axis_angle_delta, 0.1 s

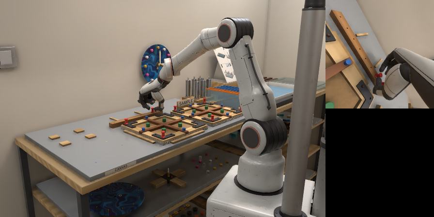R 680 -315 890, 6 -34 -94, 100 0 6, 11, tips 24 43 155, 25 90 156, 9 62 105, -14 57 93, -30 55 84. Base. Camera -116 979 1312, 48 -84 -26, -87 -49 -1

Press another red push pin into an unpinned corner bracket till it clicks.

position: 0.0 0.0 -0.2; rotation: -0.67 -0.59 0.44 0.3; gripper: 1.1; thumb: 0.0 0.0 0.0; index: 0.0 0.0 0.0; middle: 0.0 0.0 0.0; ring: 0.0 0.0 0.0; little: 0.0 0.1 -0.1
base: 0.0 0.0 0.0
